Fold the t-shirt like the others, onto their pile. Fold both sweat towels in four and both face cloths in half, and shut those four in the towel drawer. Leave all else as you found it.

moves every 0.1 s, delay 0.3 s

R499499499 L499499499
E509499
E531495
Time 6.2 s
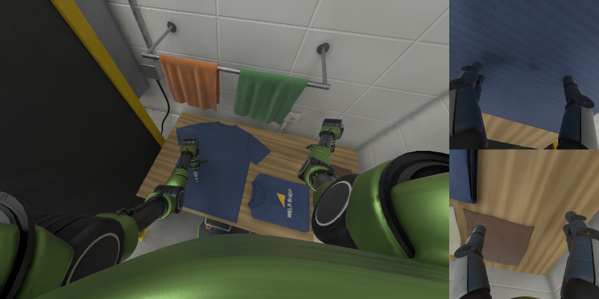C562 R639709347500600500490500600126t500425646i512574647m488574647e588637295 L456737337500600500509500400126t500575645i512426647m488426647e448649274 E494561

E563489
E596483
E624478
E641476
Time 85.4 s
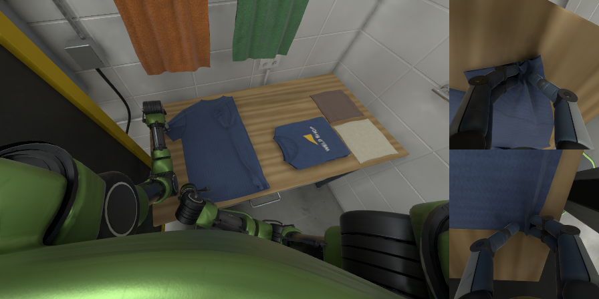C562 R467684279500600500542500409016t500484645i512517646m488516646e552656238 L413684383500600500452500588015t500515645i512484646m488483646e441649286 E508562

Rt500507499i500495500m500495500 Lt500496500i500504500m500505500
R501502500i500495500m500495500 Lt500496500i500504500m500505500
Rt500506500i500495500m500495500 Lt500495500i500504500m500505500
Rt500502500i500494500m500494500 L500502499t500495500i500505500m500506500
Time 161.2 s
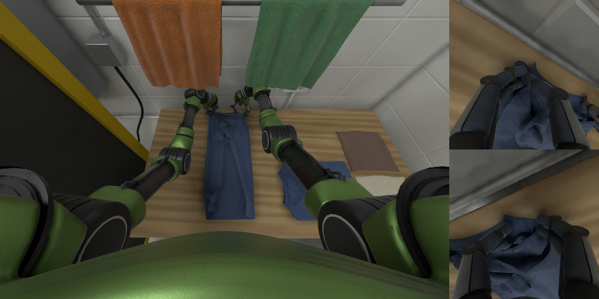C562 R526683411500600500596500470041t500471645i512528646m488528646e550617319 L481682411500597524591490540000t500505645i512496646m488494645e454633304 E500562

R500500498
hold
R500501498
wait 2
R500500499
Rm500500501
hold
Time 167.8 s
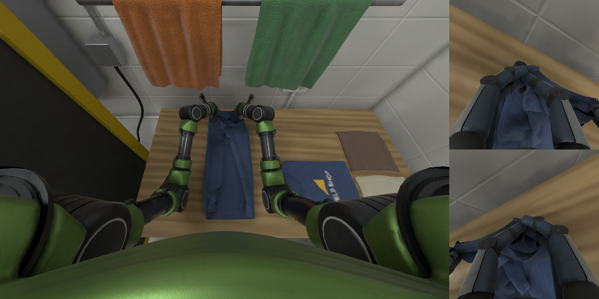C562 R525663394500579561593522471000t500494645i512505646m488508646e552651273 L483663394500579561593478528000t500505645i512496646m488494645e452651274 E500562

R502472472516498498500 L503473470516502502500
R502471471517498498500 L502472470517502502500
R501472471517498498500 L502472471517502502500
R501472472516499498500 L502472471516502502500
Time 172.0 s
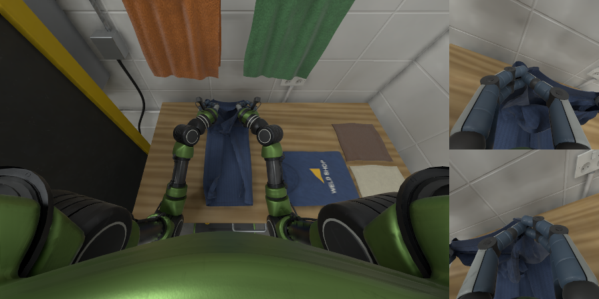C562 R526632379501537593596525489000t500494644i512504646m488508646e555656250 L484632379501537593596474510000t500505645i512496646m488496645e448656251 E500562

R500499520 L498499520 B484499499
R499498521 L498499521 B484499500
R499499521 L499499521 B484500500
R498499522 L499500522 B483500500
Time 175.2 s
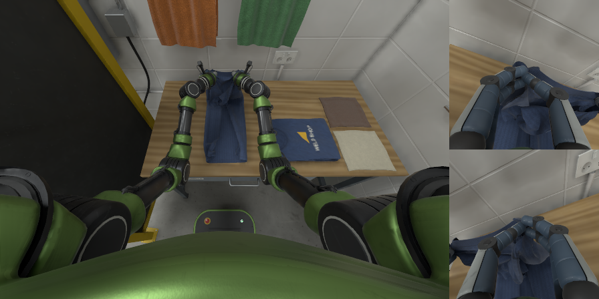C562 R523632435500537593596526490000t500494644i512504646m488508646e550638298 L480632434500538593596474511000t500504645i512496646m488496645e453638298 E500562

R498499512 L499498512 B491499500
R499499511 L499499511 B491499500
R500499510 L500499510 B492500500
R500499509 L500498508 B493500500
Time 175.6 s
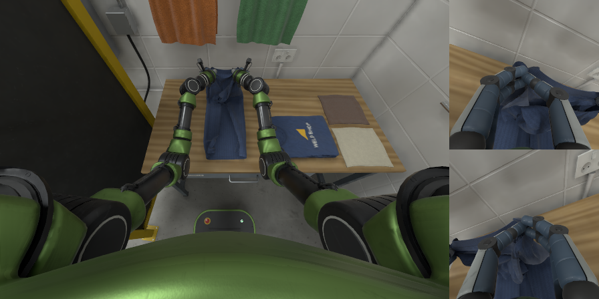C562 R522632439500537593596526490000t500494644i512504646m488508646e549635302 L480632439500537593596474511000t500504645i512496646m488496645e453635302 E500562

R499498508 L499499508 B494500500
R499498507 L499499507 B494500500
R499499506 L499499506 B495500500
R499499504 L499499504 B496499500
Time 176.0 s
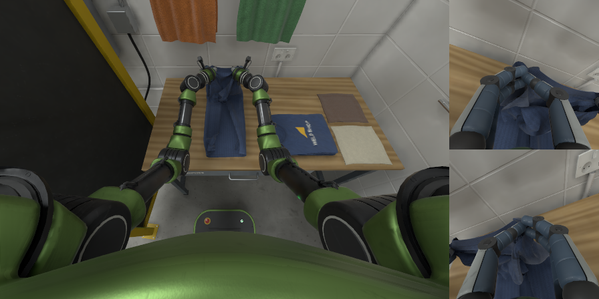C562 R522632442500537593596526490000t500494644i512504646m488508646e549633304 L480632442500537593596474511000t500504645i512496646m488496645e453633304 E500562

R500498504 L500499503 B497499500
L500499503
R500499501 B499500500
hold
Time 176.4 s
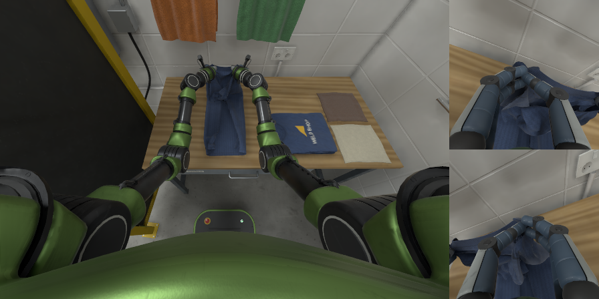C562 R522632445500537593596526490000t500494644i512504646m488508646e549631306 L480632445500537593596474511000t500504645i512496646m488496645e453632306 E500562

hold
L500498499
R500499499
hold
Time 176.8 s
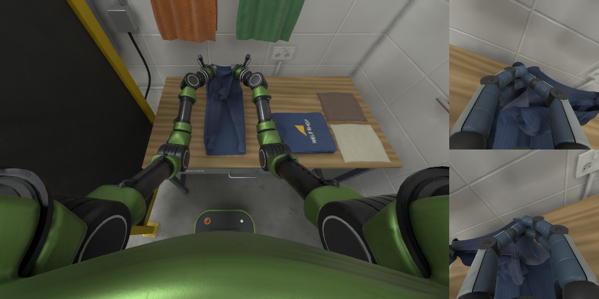C562 R522632446500537593596526490000t500494644i512504646m488508646e549630307 L480632446500537593596474511000t500504645i512496646m488496645e453631307 E500562

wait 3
R500489490503500499500 L500489490503500501500
R501479481505499499500 L500479481505500501500
R501472473508499498500 L500472473508501502500
R502469469509499498500 L500469469509501502500
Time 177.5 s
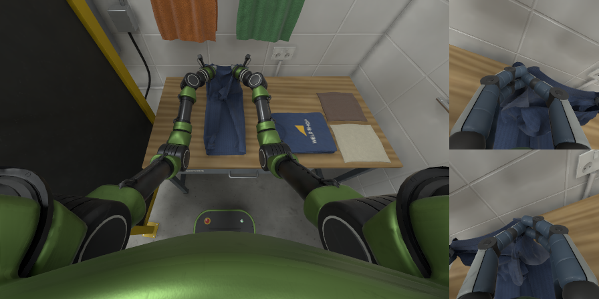C562 R522632446500537593596526490000t500494644i512504646m488508646e549630307 L480632446500537593596474511000t500504645i512496646m488496645e453631307 E500562

R502470467509499498500 L500470468509501502500
R502472467509499498500 L500471467509500502500
R502472466510500498500 L501472466510500502500
R501473464510500498500 L501473464510500503500
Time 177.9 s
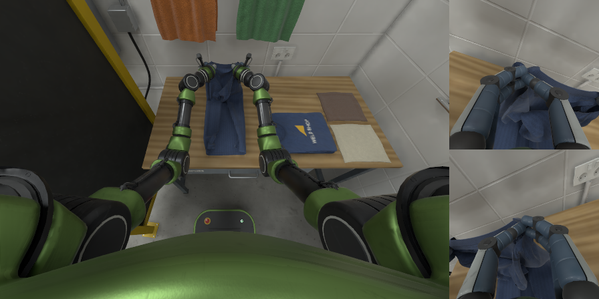C562 R522624438500530595597525493000t500494644i512504646m488508646e550636300 L479624438500530595597475508000t500504645i512496646m488497645e453637300 E500562

R501474462511500497500 L502474462511501503500
R501477461511500497500 L502477461511501503500t500470479
R502484461511500498500 L501484461511500502500
R501491462510500498500 L501492462511500502500
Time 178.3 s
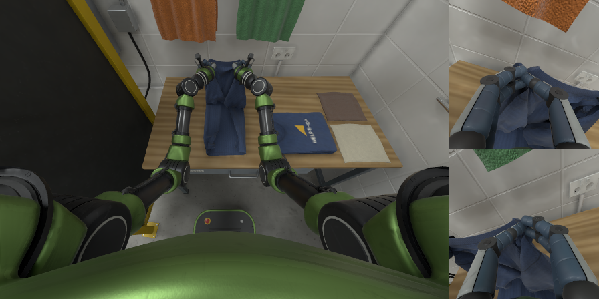C562 R523615428500520598597523496000t500494644i512504646m488508646e550642292 L480615428499520598597477505000t500503645i512496646m488498644e453642292 E500562

R501502462510500499500 L500502462510500501500
R501510463509500499500 L500510463509500501500
R500519462508500499500 L500518463508500501500
R500523463508500499500 L500523463508500501500
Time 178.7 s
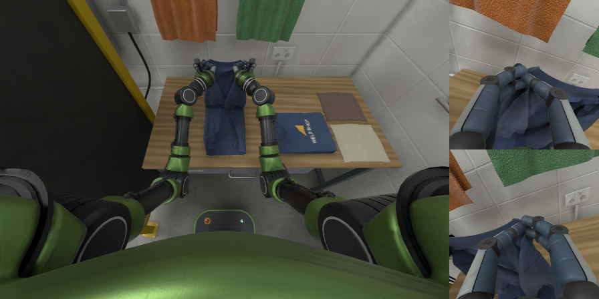C562 R523610418500510599598521498000t500494644i512504646m488508646e551646285 L480610418500510599598479503000t500503645i512496646m488498644e452646285 E500562

R500527463508500499500 L500527463508500501500
R500529464508500499500 L500529463508500501500
R501529464507500499500 L500529464507500501500
R501528465507500499500 L500528465506500501500
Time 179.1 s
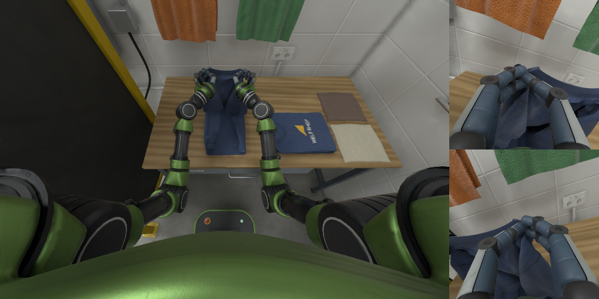C562 R523616405500500600598520500000t500494644i512504646m488508646e553653269 L480616405500500600598480500000t500503644i512496646m488499643e450653268 E500562

R501528466 L500528466506500501500
R501528467505500500500 L500528467505500501500
R500529468504500500500 L500529468505499500500
R500529468505500499500 L500529468504499500500
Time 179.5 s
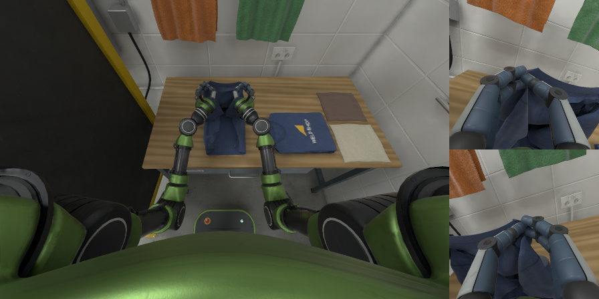C562 R523624396500493600598519502000t500494644i512504646m488508646e554655258 L480624396500494600598481499000t500502644i512495647m488499643e449655258 E500562

R500530469504501499500 L500530468504500500500
R500530469504501499500 L499530469504500501500
R500530469504500500500 L500530469504500501500
R501530469504500499500 L500529469504500501500
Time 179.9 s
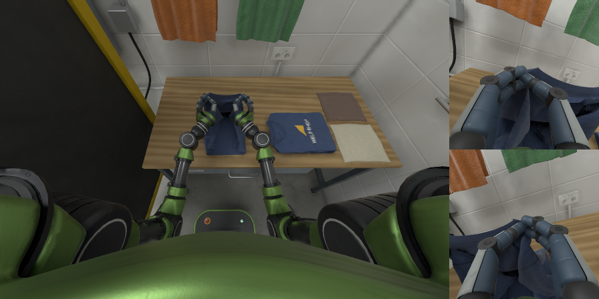C562 R523634385499488599598518503000t500494644i512504646m488508646e556656244 L480634385500488599598482498000t500502644i512495647m488499643e446656244 E500562

R501530468504500499500 L500529469504500500500t500474481
R501530468504500500500 L500530468504500500500
R500530468504500500500 L500530468
R500529468 L500529468503499500500
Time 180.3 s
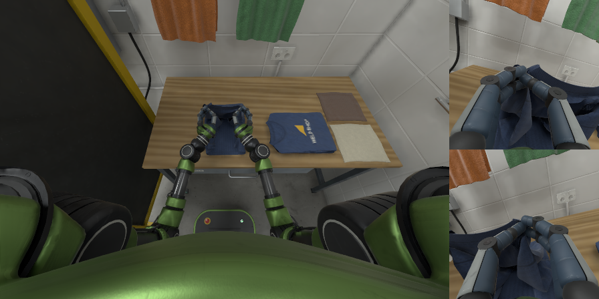C562 R523643375500484599598517503000t500494644i512504646m488508646e558656235 L480643375500484599598483497000t500500643i512496647m488499643e444656235 E500562

R500529468503500500500 L500529468503499500500
R501529468 L500529468503500500500
R501529469503501500500 L499530468503500500500
R501528470 L499527470503500500500
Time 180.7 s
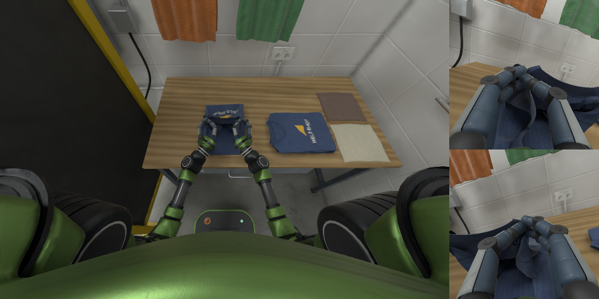C562 R523652367499481598598517504000t500494644i512504646m488508646e560655229 L480652367500481598598483497000t500500643i512496647m488499643e442655229 E500562

R500521478 L499520478
R500511487501500500500 L500511487
R500504494
hold
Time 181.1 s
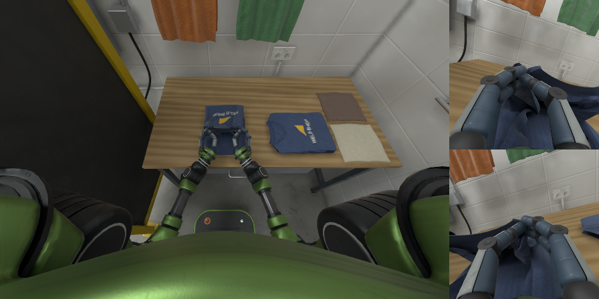C562 R523662356500478598598517504000t500494644i512504646m488508646e562654222 L480662356500478598598483496000t500500643i512496647m488499643e440653222 E500562

hold
hold
hold
hold
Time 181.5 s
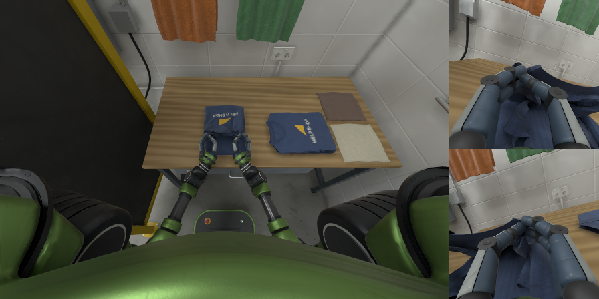C562 R523664354500478597598517504000t500494644i512504646m488508646e563653221 L480664354500477597598483496000t500500643i512496647m488499643e439653222 E500562

R500503493 L500503493
R501507487501500500500 L500506487501500500500
R501510482 L500510482
R501511480 L500511480
R501511479501500500500 L500512479501500501500
R501512479 L499512479
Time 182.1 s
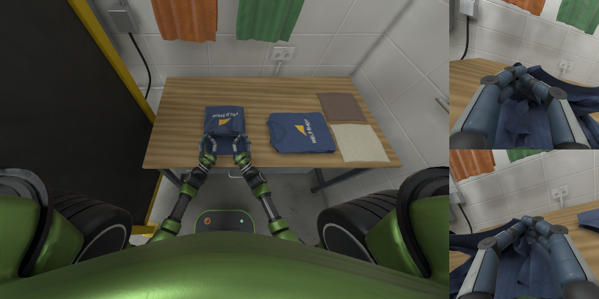C562 R523665353500477597598517504000t500494644i512504646m488508646e563653220 L480665353500478597598483496000t500500643i512496647m488499643e439653221 E500562

R501512480 L499511480
R500512480501500499500 L499512480
R500512480 L500512480501500501500
R501512480 L500512480
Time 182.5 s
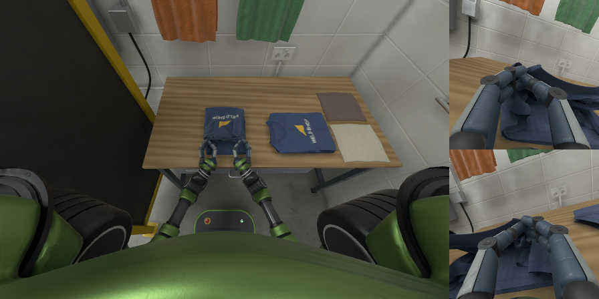C562 R524669346500477597598517504000t500494644i512504646m488508646e565652216 L480669346500476597599483496000t500500643i512496647m488499643e436652217 E500562

R501512480 L499512480
R501512481500500499500 L499512481500499501500
R500509486 L499509486
hold
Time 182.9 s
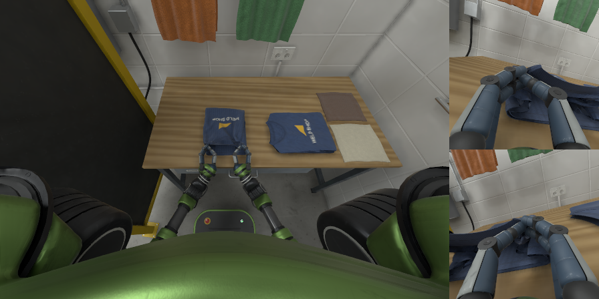C562 R524673340500476597599516504000t500494644i512504646m488508646e567651214 L480673340500476597599484496000t500500643i512496647m488499643e434651214 E500562

R500502496 L500502496
hold
hold
hold
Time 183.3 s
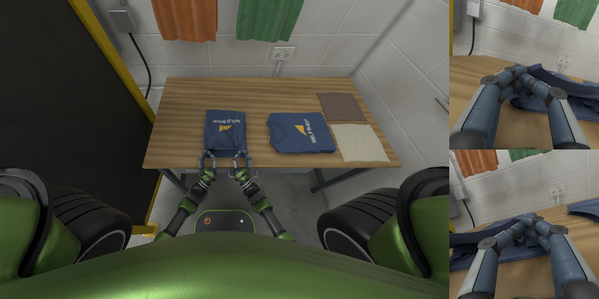C562 R524675336499476597599515504000t500495644i512504646m488508646e569650212 L480675336499476597599485497000t500500643i512496647m488500643e433650213 E500562

hold
R501500499501500500500 L499500499
R503501498t500510494i500493496m500492496 L498501499501500500500t500483488i500518489m500509494
R504502498t500494499i500508499m500506499 L497502498t500505499i500498497m500491501
R504502497501500500500t500479501i500519501m500518501 L496502498t500525502i500483499m500476503
R504502497501501500500t500476502i500521501m500520501 L496502497501501500500t500526503i500481500m500475503
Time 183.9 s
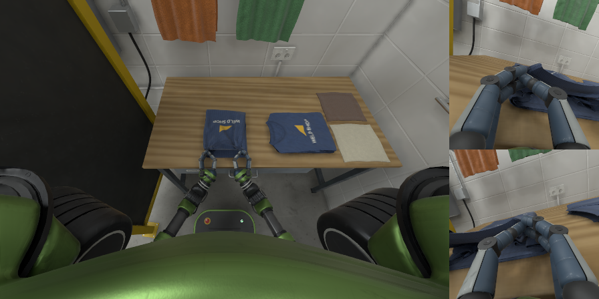C562 R524676336499476597599515504000t500494644i512504646m488508646e569650212 L480675336499476597599485497000t500500643i512496647m488500643e432650213 E500562

R504502497502501500500i500520501m500517501 L496502497502501500500t500525503i500478502m500479503
R504502498t500491500i500511500m500508500 L496502497t500512501i500487501
R504502498t500498500i500505500 L496502498
R504502498501500500500 L497502498501500500500
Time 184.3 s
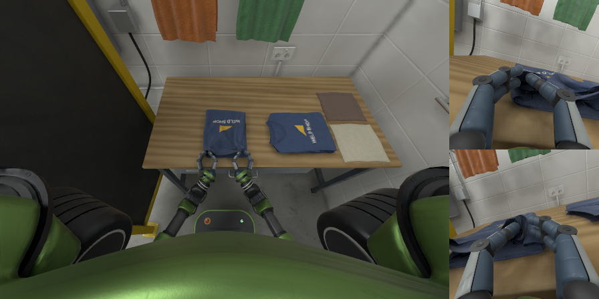C562 R525676335500475597599515504029t500476646i512520647m488523647e568650212 L479676335500475597599485496024t500521645i512482646m488479646e433650212 E500562

R504501498 L497502498501500500500
R503501498501500500500
hold
L499500499
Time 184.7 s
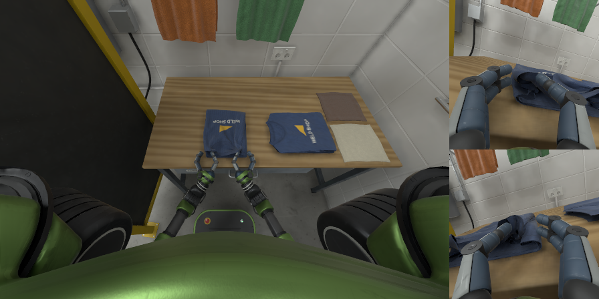C562 R526677334500473596599515504040t500471646i512528646m488528647e567650211 L477677334500473596599485496039t500529645i512472646m488472647e434650212 E500562

hold
hold
hold
hold
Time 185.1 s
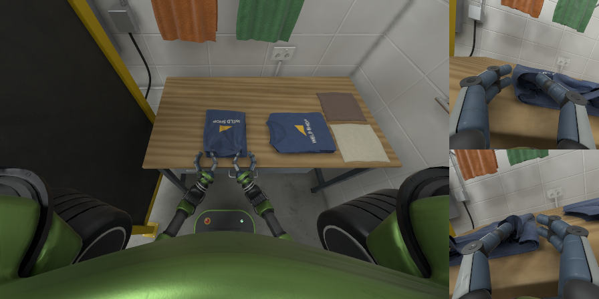C562 R527677334500473596599515504040t500471646i512528646m488528647e567650211 L477677334500473596599485496039t500529645i512472647m488472647e434650212 E500562

R500500501
hold
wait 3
R504498491498500500500 L496499492498500500500
R508497482494500500500 L491497483494499500500
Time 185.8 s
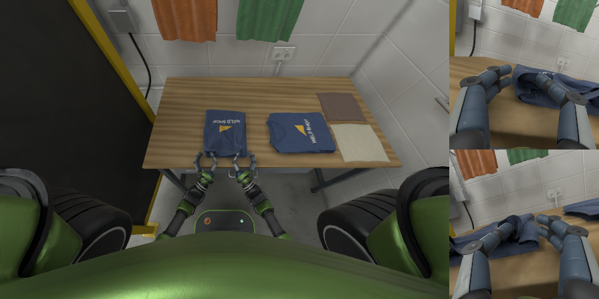C562 R527677334500473596599515504040t500471646i512528646m488528647e567650212 L477677334500473596599485496039t500529645i512472647m488472647e434650212 E500562

R511495475489499499500 L488495477489499500500
R512492474485499499500 L487492475485500500500
R513488475481500499500 L487488476481500500500
R514485478478500499500 L487485478478500501500
R514482481476500499500 L487482481476500501500
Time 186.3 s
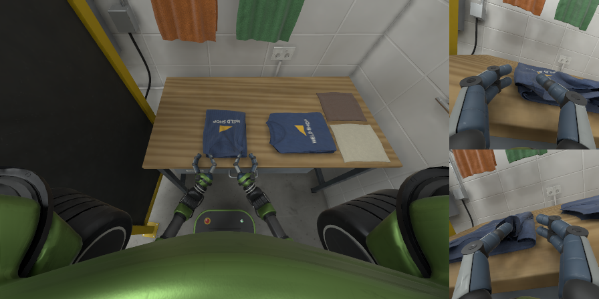C562 R529677330500478597599515504040t500471646i512528646m488528647e568648206 L475677330500478598599485497039t500529645i512472647m488472647e433647207 E500562

R514479486476500499500 L487480485476500501500
R513479491476501499500 L487479491476500501500
R513479496476501499500 L487479496476499501500
R513480499475500498500 L487480500475499502500
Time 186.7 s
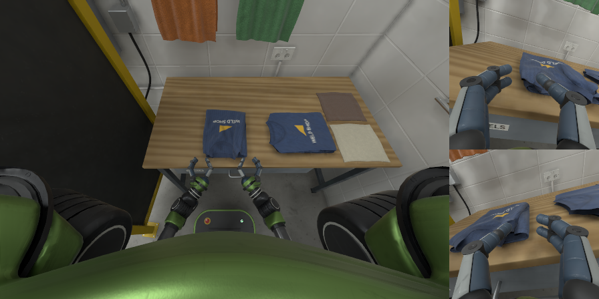C562 R533673323498503600599514501040t500471646i512528646m488528647e567638189 L471673323501503600599485500039t500529645i512472647m488472647e430638190 E500562

R513481501475500498500 L487481501475500502500
R513482502474500498500 L486482502474500502500
R512482503474500498500 L486482503473500502500
R512481505473500498500 L487482504473499502500
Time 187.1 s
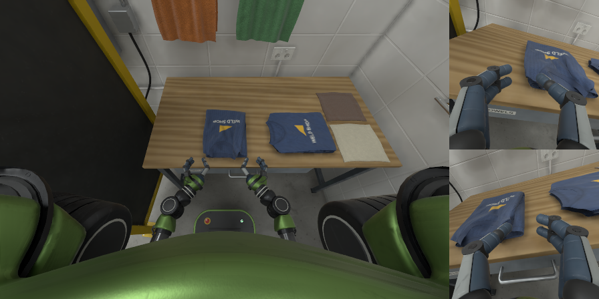C562 R536666321498528596599513498040t500471646i512528646m488528647e559634184 L468666321501528596599487503039t500529645i512472647m488472647e438634184 E500562

R512481505474501498500 L487482505474499502500
R510486504480501498500 L489486503480498502500
R507492502
hold
